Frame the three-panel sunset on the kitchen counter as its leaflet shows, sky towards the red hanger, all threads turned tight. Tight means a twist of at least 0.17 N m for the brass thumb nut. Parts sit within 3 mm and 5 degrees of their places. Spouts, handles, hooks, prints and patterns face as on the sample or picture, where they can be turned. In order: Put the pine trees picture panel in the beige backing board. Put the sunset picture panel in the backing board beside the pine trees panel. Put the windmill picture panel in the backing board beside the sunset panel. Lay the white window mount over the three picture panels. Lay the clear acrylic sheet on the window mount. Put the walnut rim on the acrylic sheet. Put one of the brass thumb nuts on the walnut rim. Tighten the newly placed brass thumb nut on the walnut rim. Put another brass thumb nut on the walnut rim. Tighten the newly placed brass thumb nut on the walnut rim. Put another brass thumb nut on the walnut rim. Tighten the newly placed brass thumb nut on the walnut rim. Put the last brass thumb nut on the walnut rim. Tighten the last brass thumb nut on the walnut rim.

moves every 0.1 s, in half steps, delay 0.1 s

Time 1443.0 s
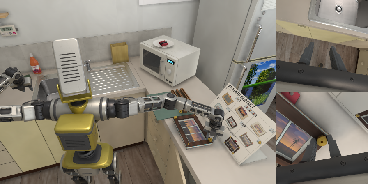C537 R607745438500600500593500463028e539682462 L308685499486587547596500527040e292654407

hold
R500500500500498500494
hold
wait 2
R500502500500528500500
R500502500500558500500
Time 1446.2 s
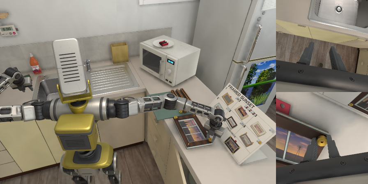C537 R607745438500600500574500433024e539683462 L308685499486587547596500527040e292654407

R500504500500514500500
R500506500500518500500
R500506500500516500500
R500508500500512500500
hold
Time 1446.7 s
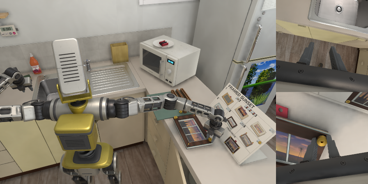C537 R607745438500600500567500426024e539683462 L308685499486587547596500527040e292654407

hold
R500506500500520500504
R500506500500544500500
R501506502500566500500
R501506502500580500500e504496498
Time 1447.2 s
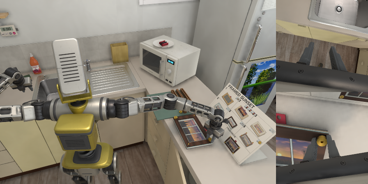C537 R607745438500600500549500413024e539683462 L308685499486587547596500528040e292654407

R500506500500576500500
R500504500500560500504
R500504500500534500500
hold
hold
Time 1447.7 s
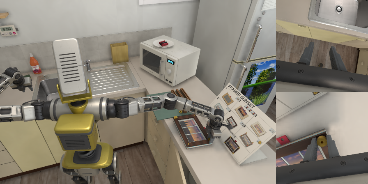C537 R607746438500600500503500400024e539682462 L308685499486587547596500528040e292654407

hold
hold
R500504500500502500511
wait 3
R500500500
R500494500
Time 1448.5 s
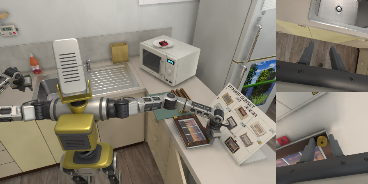C537 R607746438500600500502500400035e539682462 L308685499486587547596500527040e292654407

R501486502
R500476504500498500500
R495470513500490500505
R491470524500478500500
R485472541500462500500
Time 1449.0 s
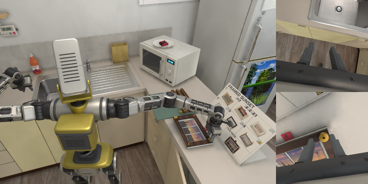C537 R606740440500600500507500400040e539681464 L308685499486587547596500528040e292654407

R479476557500448500500
R472484571501436502500
R469490579501428502500e462494558
R468494583500424500500
R468494583500422500500
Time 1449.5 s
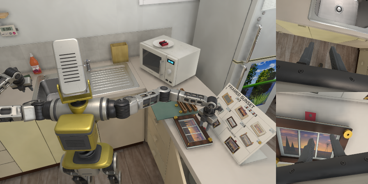C537 R600735458500600500559500419040e532680477 L308685499486587547596500528040e292654407

R469496581500420500500
R470498578500420500500
R469500579500422500500
R468500577500422500500
R470502576501422502500
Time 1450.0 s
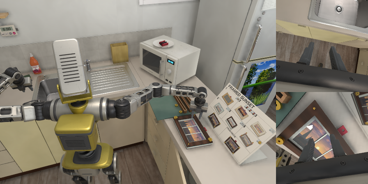C537 R591735480500600500598500481040e521681490 L308685499486587547596500528040e292655407

R471502574501422502500e471496523
R470504572500422500500
R468504573500422500500
R469506570500420500500
R469508570500420500500
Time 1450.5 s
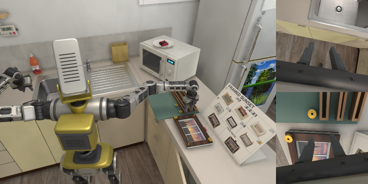C537 R583735500500600500585500552040e512682496 L308685499486587547596500527040e292654407

R468508568500422500500
R466508567500422500500
R465510565500422500500
R467512564500424500500e481500511
R470512557500432500500
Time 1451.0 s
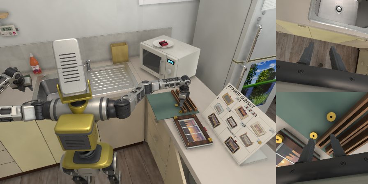C537 R574738518500600499528501596040e505684500 L308685499486587547596500528040e292654407

R474508546501444502500
R479506533501458502500
R487504521502474499500
R494504511502486499500
R498502505
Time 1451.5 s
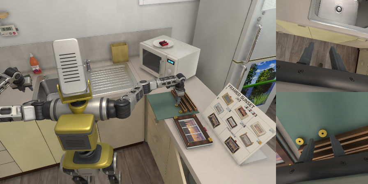C537 R569740528500600500487500599040e502684502 L308685499486587547596500528040e292654407

hold
hold
R500506500
R500516500
R502530499
R501540497
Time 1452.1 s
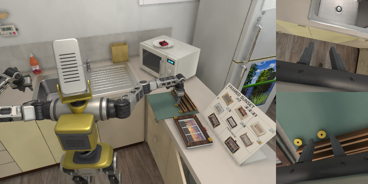C537 R569741529500600500486500599040e502685502 L308685499486587547596500527040e292654407

R501538497
R500530500
R500520500
R500512500
hold
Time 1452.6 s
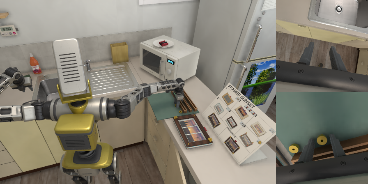C537 R569750528500600500486500599040e503690500 L308685499486587547596500527040e292654407

R500502500
R500500500500500500494
hold
R500500500500500500494
hold
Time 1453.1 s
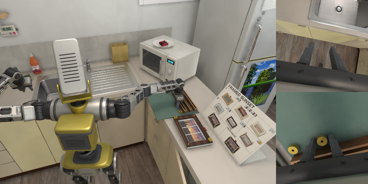C537 R569751528500600500486500599034e503690500 L308685499486587547596500527040e292654407

R500500500500500500494
hold
R500500500500500500494
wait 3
R500496500
R500490500
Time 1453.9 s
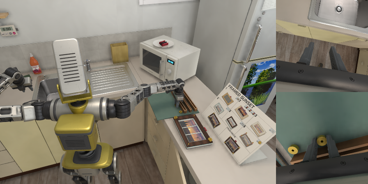C537 R569751528500600500486500599024e503690500 L308685499486587547596500527040e292654407

R499482494500496500500
R498474486500492500500
R496466471500484500500
R494460457498476501500e475486513
R495460437498466501500e472488512
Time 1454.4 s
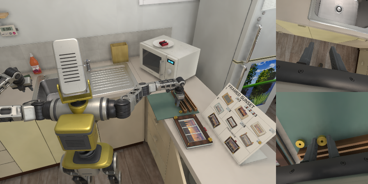C537 R568744524500600501477499597024e500689502 L308685499486587547596500528040e292654407

R494462420500456500500
R498466405500448500500
R500470398498444501500
R502474394498442501500
R506478393497440499500e517498495
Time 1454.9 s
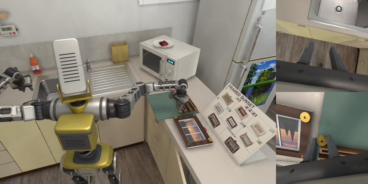C537 R567735500500600501437499578024e496688503 L308685499486587547596500527040e292654407

R510482391499440498500e525486493
R509486389498440501500e535482489
R510490387498438501500e543484484
R513494388498438501500e551496476
R512498386500438500500e552484475
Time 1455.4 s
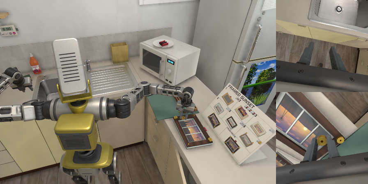C537 R569731470500600500405500532024e503686501 L308685499486587547596500527040e292654407

R510502387500438500500e556484469
R507504390500440500500e554498464
R507504395497444499500e553508457
R505504411499452498500
R502504429500462500500
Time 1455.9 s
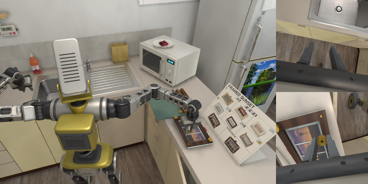C537 R571731441500600500402500479024e518684491 L308685499486587547596500527040e292654407

R501502452498474501500
R499502472498484501500
R499502487
hold
hold
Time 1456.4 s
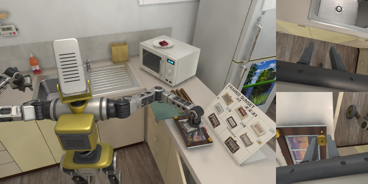C537 R571732431499600500407500462024e524686485 L308685499486587547596500527040e292654407

hold
R501510502
R501522502
R499534503
R499542503
R500538500
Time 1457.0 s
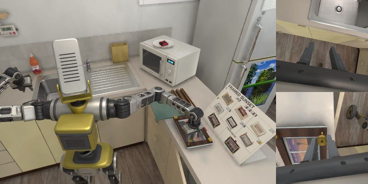C537 R571736431499600500407499462024e524687485 L308685499486587547596500527040e292654407

R500526500
R500518500
R500514500
R500510500
R500508500
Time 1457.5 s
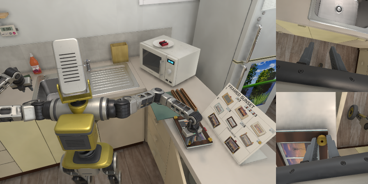C537 R571743431500600500407500462024e523689485 L308685499486587547596500527040e292654407

hold
hold
hold
R500504500500530500500
R501504502500564500500
R500504500500592500500
